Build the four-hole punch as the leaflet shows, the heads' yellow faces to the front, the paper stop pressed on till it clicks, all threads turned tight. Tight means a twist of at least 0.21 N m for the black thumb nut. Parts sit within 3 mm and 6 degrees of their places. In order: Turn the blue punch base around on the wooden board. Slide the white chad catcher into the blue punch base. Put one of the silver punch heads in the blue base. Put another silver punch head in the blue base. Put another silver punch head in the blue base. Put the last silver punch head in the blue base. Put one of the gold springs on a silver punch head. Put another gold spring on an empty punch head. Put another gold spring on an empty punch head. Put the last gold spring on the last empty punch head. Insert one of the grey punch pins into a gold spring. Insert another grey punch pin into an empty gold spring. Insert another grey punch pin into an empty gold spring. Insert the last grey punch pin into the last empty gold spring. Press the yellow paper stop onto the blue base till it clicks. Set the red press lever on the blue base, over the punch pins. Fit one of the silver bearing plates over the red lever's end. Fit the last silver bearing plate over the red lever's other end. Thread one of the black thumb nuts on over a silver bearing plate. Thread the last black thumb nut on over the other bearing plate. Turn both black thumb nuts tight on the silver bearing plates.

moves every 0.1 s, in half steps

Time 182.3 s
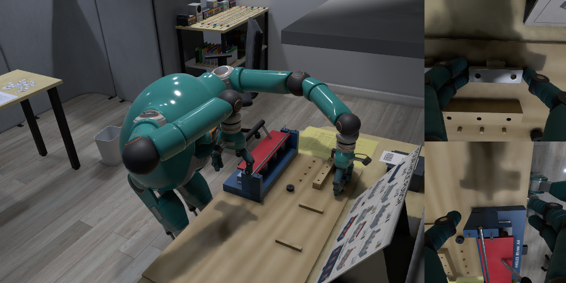C531 R507674492500600500416500555090t500446645i512552647m488553647e449625444 L600708507500600500444500417071t500545645i512456646m488457647e575642577

Lt500496500i500504500m500504500
Lt500495500i500505500m500505500
Lt500495500i500505500m500505500
Lt500499500i500505500m500501500
Lt500497500i500502500m500502500
Lt500490499i500507499m500507499
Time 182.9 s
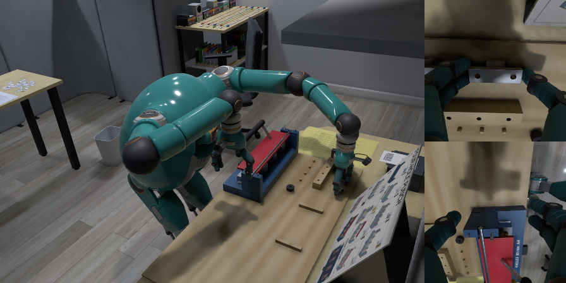C531 R507674492500600500416500555090t500446645i512553647m488553647e449625444 L600708507500600500444500417065t500542646i512461647m488459647e575642577

Lt500483497i500511498m500513498
Lt500481496i500513498m500515498
L500494500t500481497i500512499m500518498
L500470500t500481497i500507500m500522497
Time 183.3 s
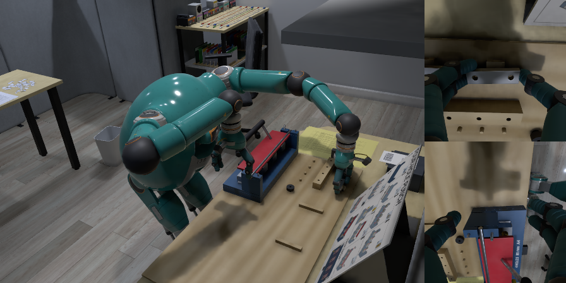C531 R507674492500600500416500555090t500446645i512552647m488553647e449625444 L600708507500600500444500417056t500537645i512470645m488458647e575642577

L498442502500498500500t500483497i500502500m500519498
L495418510500492500500t500487498i500498501m500517498
L489408521500486500500t500491499i500495501m500515499
L482406533500476500500t500493499i500494501m500513499
